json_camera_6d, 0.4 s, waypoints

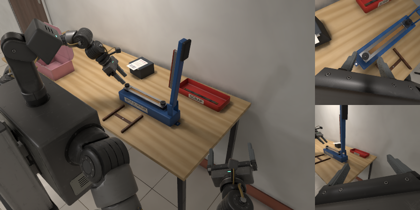R 232 144 831, 17 -58 80, 92 -21 -35, 110. L -180 -142 1388, 61 61 50, -1 64 -77, 60. Base. Camera 1683, -6 -77 -64
{"right": {"position": [0.232, 0.144, 0.831], "rotation": [-0.365, -0.787, -0.498, 0.915, -0.205, -0.346], "gripper": 0.110}, "left": {"position": [-0.180, -0.142, 1.388], "rotation": [0.790, -0.466, -0.399, -0.012, 0.638, -0.770], "gripper": 0.060}, "base": [0.000, 0.000, 0.000]}

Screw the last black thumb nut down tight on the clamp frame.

{"right": {"position": [0.231, 0.144, 0.830], "rotation": [-0.365, -0.787, -0.497, 0.915, -0.206, -0.346], "gripper": 0.110}, "left": {"position": [-0.241, -0.183, 1.332], "rotation": [0.790, -0.466, -0.399, -0.012, 0.638, -0.770], "gripper": 0.060}, "base": [0.000, 0.000, 0.000]}
